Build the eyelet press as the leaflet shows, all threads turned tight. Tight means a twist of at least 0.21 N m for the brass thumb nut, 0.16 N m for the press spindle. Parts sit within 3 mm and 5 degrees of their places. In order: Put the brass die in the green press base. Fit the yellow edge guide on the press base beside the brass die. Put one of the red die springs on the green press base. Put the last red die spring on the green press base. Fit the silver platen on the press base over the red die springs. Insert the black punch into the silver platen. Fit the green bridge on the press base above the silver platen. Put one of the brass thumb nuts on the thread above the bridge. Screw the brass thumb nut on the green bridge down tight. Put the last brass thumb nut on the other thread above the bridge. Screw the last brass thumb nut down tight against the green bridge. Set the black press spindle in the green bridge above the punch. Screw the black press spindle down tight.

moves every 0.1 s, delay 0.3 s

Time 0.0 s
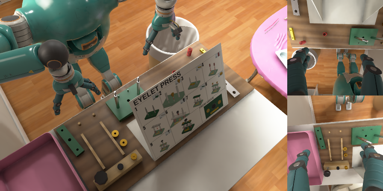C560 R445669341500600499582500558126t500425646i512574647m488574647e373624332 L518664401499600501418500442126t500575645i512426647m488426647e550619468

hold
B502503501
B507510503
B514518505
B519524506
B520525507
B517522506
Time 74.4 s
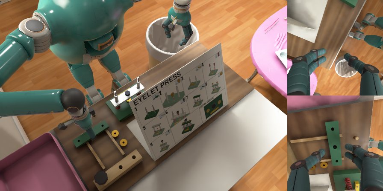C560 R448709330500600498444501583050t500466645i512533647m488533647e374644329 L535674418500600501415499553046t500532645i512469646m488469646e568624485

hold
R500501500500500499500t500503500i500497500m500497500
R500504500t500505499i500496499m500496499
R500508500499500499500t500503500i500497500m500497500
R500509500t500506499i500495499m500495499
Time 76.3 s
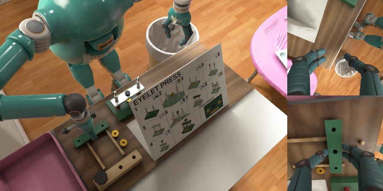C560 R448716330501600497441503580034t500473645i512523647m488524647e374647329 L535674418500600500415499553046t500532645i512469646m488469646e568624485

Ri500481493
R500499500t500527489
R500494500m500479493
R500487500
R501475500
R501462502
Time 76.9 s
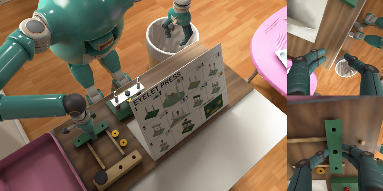C560 R448716330501600498441503581030t500476645i512523646m488523647e374646329 L535674418500600501415499553046t500532645i512469646m488469646e568624485

R503451504
R507446507e507482501
R513444513e516481499
R518445519e523480498
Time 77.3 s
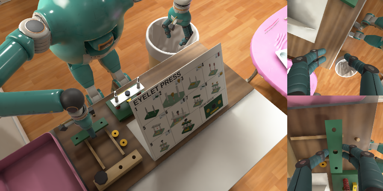C560 R449706330501600497441503580030t500477645i512523646m488524647e373643329 L535674418500600501415499553046t500532645i512469646m488469646e568624485

R524450526
R530457531501499501500
R535467537
R538477540e551485502
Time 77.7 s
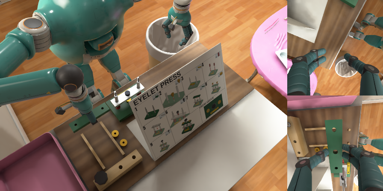C560 R454682335502600497441503581030t500477645i512524646m488524647e380635329 L535674418500600501415499553046t500532645i512469646m488469646e568624485

R539491542e551488505
R539502541501500500500e549493507
R533510535e543498508
R526514527e533504506
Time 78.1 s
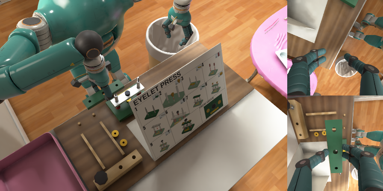C560 R471667353501600498440502580030t500477645i512524646m488524647e407627329 L535674418500600501415499553046t500532645i512469646m488469646e568624485

R515515515e519505503
R505515506e507506500
R501509501e501504499
Re499502499
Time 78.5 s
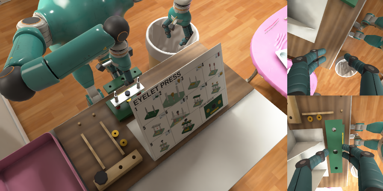C560 R485672367500600499440501580030t500477645i512524646m488524647e422628331 L535674418500600501415499553046t500532645i512469646m488469646e568624485

hold
hold
R499499500
R499500500498500499500t500525489i500480492m500478492
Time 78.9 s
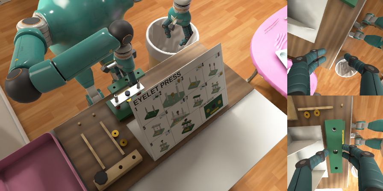C560 R486676368501600499440501580030t500477645i512524646m488524647e422629331 L535674418500600501415499553046t500532645i512469646m488469646e568624485

R499501501
R500503501
R500504500
R500504500
R500504500
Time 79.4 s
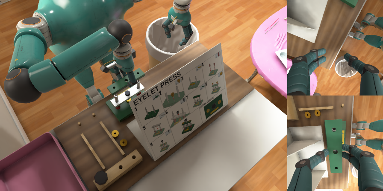C560 R485677368502600497440503580030t500477645i512523646m488524647e422629331 L535674418500600501415499553046t500532645i512469646m488469646e568624485

R500504500
R500504500
R500504500
R500504500
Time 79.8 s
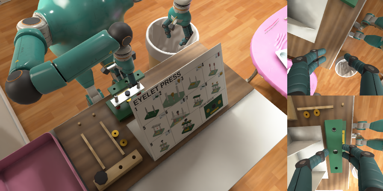C560 R485679368502600497440503580030t500477645i512523646m488524647e422631330 L535674418500600501415499553046t500532645i512469646m488469646e568624485

R499503501
R499503501
R500504500
R500505500
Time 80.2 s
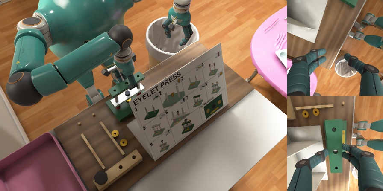C560 R486682367502600497440503580030t500477645i512523646m488524647e422632330 L535674418500600501415499553046t500532645i512469646m488469646e568624485

R500504500
R500504500
R500504501
R500504501
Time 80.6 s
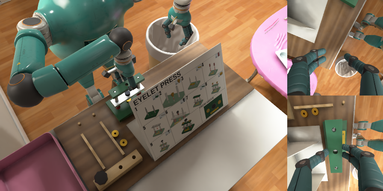C560 R485684368502600497440503580030t500477645i512523646m488523647e422633329 L535674418500600501415499553046t500532645i512469646m488469646e568624485

R500503500
R499502500
hold
R500499500
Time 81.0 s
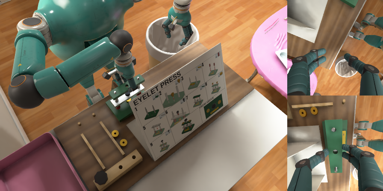C560 R486687368502600497440503580030t500477645i512523646m488523647e422635329 L535674418500600501415499553046t500532645i512469646m488469646e568624485

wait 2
R500500500t500513496i500489497m500489497
R500499500t500501500i500499500m500499500
Rt500499500i500501500m500501500e499495501
R500498500499502500500t500498500i500503500m500503500
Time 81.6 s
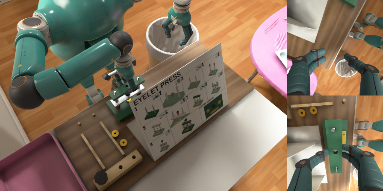C560 R485687368502600497440503580030t500477645i512523646m488523647e422635329 L535674418500600501415499553046t500532645i512469646m488469646e568624485

R500493500500506500500t500497500i500504500m500504500
R499487500500512500500t500494500i500506500m500507500
R498479499500521500500m500505500
R497473498500529500500
